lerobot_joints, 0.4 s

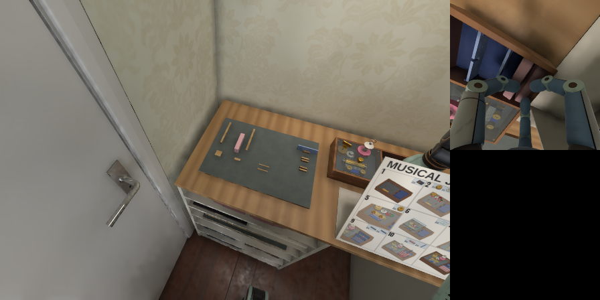R joints 20 44 81 5 47 157, 539 -204 54, 2 1 -100, -100 1 -2, 23, tips 0 -18 133, 16 9 133, -19 12 130. Torso joints 279. Base. Camera 38 237 698, 54 20 -82, 36 -93 0
{"j1.pos": 20.4, "j2.pos": 43.9, "j3.pos": 81.5, "j4.pos": 4.8, "j5.pos": 46.5, "j6.pos": 156.9, "grip.pos": 16, "thumb_x.pos": 0.0, "thumb_y.pos": -17.8, "thumb_z.pos": 132.5, "index_x.pos": 15.9, "index_y.pos": 8.5, "index_z.pos": 132.5, "middle_x.pos": -18.9, "middle_y.pos": 11.6, "middle_z.pos": 130.1, "t1.pos": 278.9, "forward.pos": 0.0, "left.pos": 0.0, "turn_left.pos": 0.0}

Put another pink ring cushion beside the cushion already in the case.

{"j1.pos": 20.4, "j2.pos": 44.2, "j3.pos": 81.7, "j4.pos": 4.6, "j5.pos": 45.6, "j6.pos": 157.1, "grip.pos": 11, "thumb_x.pos": 0.0, "thumb_y.pos": -11.8, "thumb_z.pos": 132.6, "index_x.pos": 8.4, "index_y.pos": 4.8, "index_z.pos": 132.1, "middle_x.pos": -21.6, "middle_y.pos": 12.5, "middle_z.pos": 133.0, "t1.pos": 278.7, "forward.pos": 0.0, "left.pos": 0.0, "turn_left.pos": 0.0}
